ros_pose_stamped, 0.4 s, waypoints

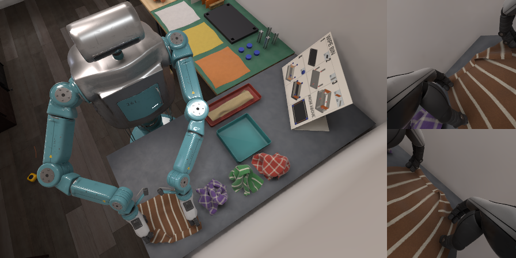R 618 -243 776, 5 0 -100, 99 -10 5, 42, tips 15 19 124, 21 76 125, 4 76 125. L 659 -54 782, 1 0 -100, -100 9 -1, 72, tips 15 -3 125, 21 -90 126, 4 -90 125. Base. Camera 757 -40 1781, -40 19 -90, 51 86 -5
right_pose: {position: {x: 0.6178, y: -0.2430, z: 0.7762}, orientation: {x: 0.740, y: 0.672, z: 0.021, w: 0.017}}
right_gripper: {position: 0.0416}
right_thumb: {thumb_x: 0.0147, thumb_y: 0.0191, thumb_z: 0.1239}
right_index: {index_x: 0.0210, index_y: 0.0755, index_z: 0.1254}
right_middle: {middle_x: 0.0045, middle_y: 0.0758, middle_z: 0.1254}
left_pose: {position: {x: 0.6595, y: -0.0545, z: 0.7816}, orientation: {x: -0.673, y: 0.740, z: -0.003, w: 0.006}}
left_gripper: {position: 0.0719}
left_thumb: {thumb_x: 0.0147, thumb_y: -0.0031, thumb_z: 0.1247}
left_index: {index_x: 0.0213, index_y: -0.0899, index_z: 0.1256}
left_middle: {middle_x: 0.0040, middle_y: -0.0900, middle_z: 0.1253}
base: {forward: 0.0000, left: 0.0000, turn_left: 0.000}

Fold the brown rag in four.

right_pose: {position: {x: 0.6218, y: -0.2437, z: 0.7726}, orientation: {x: 0.740, y: 0.672, z: 0.014, w: 0.014}}
right_gripper: {position: 0.0570}
right_thumb: {thumb_x: 0.0158, thumb_y: 0.0085, thumb_z: 0.1243}
right_index: {index_x: 0.0210, index_y: 0.0800, index_z: 0.1254}
right_middle: {middle_x: 0.0045, middle_y: 0.0809, middle_z: 0.1255}
left_pose: {position: {x: 0.6602, y: -0.0544, z: 0.7782}, orientation: {x: -0.673, y: 0.740, z: -0.003, w: 0.006}}
left_gripper: {position: 0.0722}
left_thumb: {thumb_x: 0.0147, thumb_y: -0.0027, thumb_z: 0.1247}
left_index: {index_x: 0.0212, index_y: -0.0896, index_z: 0.1256}
left_middle: {middle_x: 0.0041, middle_y: -0.0897, middle_z: 0.1253}
